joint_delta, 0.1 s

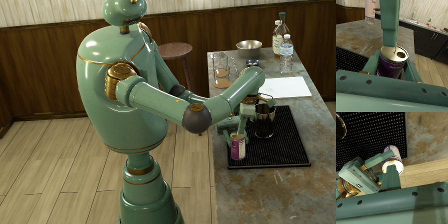R joints 79 39 -77 95 -137 128 9, 439 -201 132, -20 -1 -98, 2 -100 1, 0. L joints 27 -3 -46 81 -116 41 -70, 426 -205 87, 21 -97 -15, -98 -21 0, 52. Torso joints 472. Camera 337 -1514 951, -10 87 -48, 99 6 -11

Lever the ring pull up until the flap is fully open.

R505493496482504501488500 L504502496505467504537538
